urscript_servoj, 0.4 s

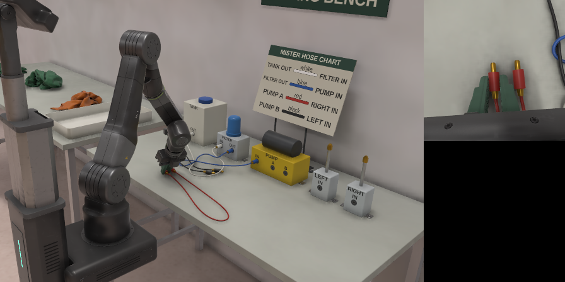R joints -20 34 105 48 36 -99, 436 192 17, 9 49 -87, 99 -17 0, 14. Torso joints 399. Base. Camera -522 -1098 774, 64 68 -36, 74 -67 3
servoj([-0.3445, 0.5889, 1.8253, 0.8395, 0.6250, -1.7269])
rq_move(222)
set_torso([0.399])
set_base([0.000, 0.000, 0.0000])

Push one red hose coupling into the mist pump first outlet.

servoj([-0.3143, 0.5265, 1.8311, 0.7835, 0.6731, -1.6720])
rq_move(255)
set_base([0.000, 0.000, 0.0002])
